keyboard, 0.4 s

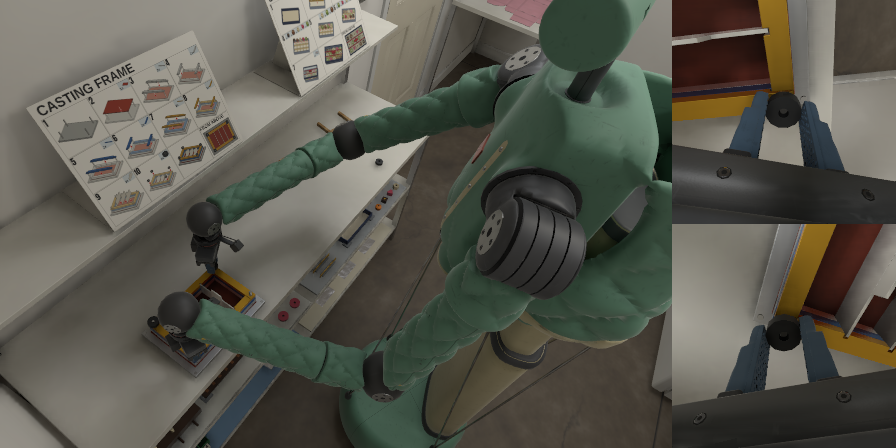R -227 1126 723, 0 100 0, -4 0 -100, 28. L -233 1125 463, 1 100 0, 60 0 -80, 29. Base. Camera 2027, 9 78 62, 99 -12 0

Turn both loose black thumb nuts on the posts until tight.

R> a1 f2 s1 e47 x4 L> f1 s2 e37 x5
